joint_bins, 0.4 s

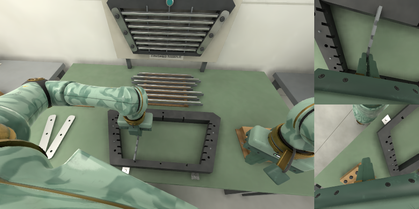R joints -45 147 38 137 111 -57 110, 322 -179 152, -1 1 -100, 16 99 1, 0. L joints 54 50 -73 136 101 -121 -39, 300 186 61, 0 2 -100, 33 -94 -2, 4. Torso joints 364. Base. Head 23 53. Camera 125 30 542, 56 24 -80, 40 -92 0

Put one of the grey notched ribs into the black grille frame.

128 128 128 128 128 128 128 0 122 129 129 127 120 133 122 1 128 128 128 128 128 128
